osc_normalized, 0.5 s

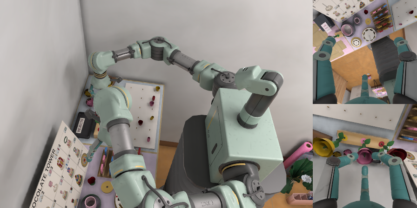R 576 -356 221, 0 0 -100, 39 92 0, 38, tips 0 -27 147, 24 13 147, -23 14 147. L 447 99 519, 0 0 -100, 0 -100 0, 142, tips 0 82 147, 71 -41 147, -71 -41 147. Base. Camera 381 515 1291, -6 -62 -78, -99 -4 11

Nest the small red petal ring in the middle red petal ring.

[-0.521, 0.041, -0.085, 0.000, 0.000, 0.000, 0.61, 0.000, 0.031, -0.007, -0.032, -0.014, -0.011, 0.031, -0.016, -0.011, -0.002, 0.001, 0.001, 0.000, 0.000, 0.000, -1.00, 0.000, 0.000, 0.000, 0.000, 0.000, 0.000, 0.000, 0.000, 0.000, 0.000, 0.000, 0.000]
